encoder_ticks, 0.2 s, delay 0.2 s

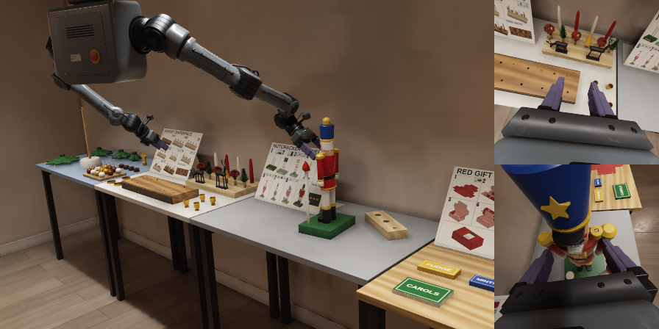R joints 31 48 -41 57 -50 -78 -21, 460 -647 1096, -10 -76 -64, -99 13 0, 93. L joints 56 50 -112 100 12 -38 -96, 514 203 1079, 71 -20 -68, -27 -96 0, 47. Torso joints 755. Base. Camera -1334 -1356 1532, 84 49 -23, 49 -87 -7
2406,2591,1584,2701,1475,1165,1810,93,2686,2615,774,3182,2188,1619,957,47,755,0,0,2048

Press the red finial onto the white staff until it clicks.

2402,2586,1599,2711,1460,1148,1819,93,2686,2615,774,3182,2188,1619,957,47,755,0,0,2048
